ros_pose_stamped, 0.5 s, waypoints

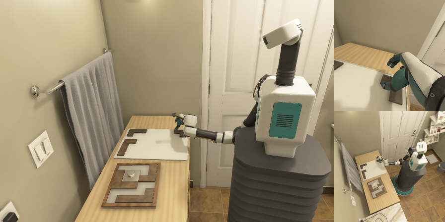R 549 -365 77, 54 -19 -82, 12 -95 30, 54, tips 15 12 124, 23 81 125, 6 81 125, -10 40 66, -21 39 59. Base. Camera 174 909 861, 29 -84 -45, -95 -30 -6
pose: {position: {x: 0.5492, y: -0.3647, z: 0.0766}, orientation: {x: 0.949, y: 0.099, z: 0.269, w: 0.128}}
gripper: {position: 0.0538}
thumb: {thumb_x: 0.0153, thumb_y: 0.0125, thumb_z: 0.1243}
index: {index_x: 0.0234, index_y: 0.0814, index_z: 0.1253}
middle: {middle_x: 0.0063, middle_y: 0.0812, middle_z: 0.1253}
ring: {ring_x: -0.0097, ring_y: 0.0403, ring_z: 0.0660}
little: {little_x: -0.0210, little_y: 0.0392, little_z: 0.0593}
base: {forward: 0.0000, left: 0.0000, turn_left: 0.000}

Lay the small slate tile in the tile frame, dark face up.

pose: {position: {x: 0.5497, y: -0.3636, z: 0.0766}, orientation: {x: 0.950, y: 0.099, z: 0.269, w: 0.128}}
gripper: {position: 0.0541}
thumb: {thumb_x: 0.0152, thumb_y: 0.0125, thumb_z: 0.1248}
index: {index_x: 0.0234, index_y: 0.0818, index_z: 0.1253}
middle: {middle_x: 0.0063, middle_y: 0.0810, middle_z: 0.1253}
ring: {ring_x: -0.0098, ring_y: 0.0401, ring_z: 0.0654}
little: {little_x: -0.0216, little_y: 0.0393, little_z: 0.0597}
base: {forward: -0.0016, left: -0.0034, turn_left: -0.021}
